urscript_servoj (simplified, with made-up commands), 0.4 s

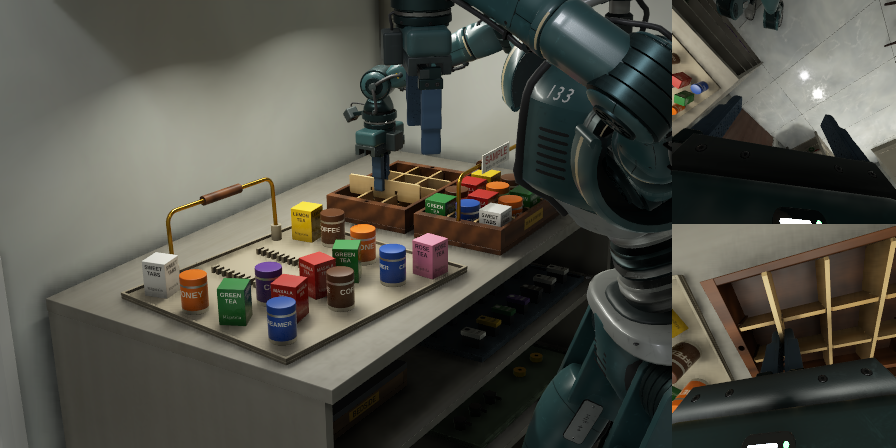R joints 33 98 -60 77 -76 66 17, 290 -656 67, -1 1 -100, -63 -78 0, 4. L joints 148 57 -107 106 -51 111 -128, 334 269 437, 0 0 -100, 0 100 0, 110. Torso joints 434. Base. Camera 505 1489 776, -5 -94 -35, -100 7 -3
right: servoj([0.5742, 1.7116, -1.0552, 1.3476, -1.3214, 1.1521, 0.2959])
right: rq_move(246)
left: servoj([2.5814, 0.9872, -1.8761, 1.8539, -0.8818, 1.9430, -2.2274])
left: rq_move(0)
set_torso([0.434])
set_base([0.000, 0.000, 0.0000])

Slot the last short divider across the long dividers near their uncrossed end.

right: servoj([0.5610, 1.7082, -1.0750, 1.3576, -1.3242, 1.1056, 0.3051])
right: rq_move(255)
